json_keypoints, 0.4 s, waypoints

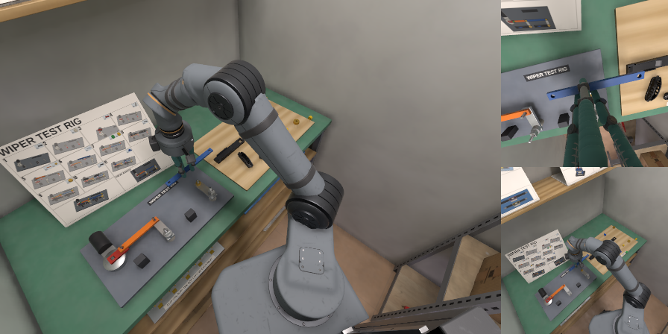R 538 192 97, 7 3 -100, 86 -50 5, 27. Camera 10 143 732, 57 -21 -79, -35 -94 0
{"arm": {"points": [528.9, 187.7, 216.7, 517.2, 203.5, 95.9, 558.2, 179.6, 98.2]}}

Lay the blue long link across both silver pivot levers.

{"arm": {"points": [441.7, 250.0, 230.9, 440.1, 259.2, 110.7, 458.7, 248.5, 111.6]}}
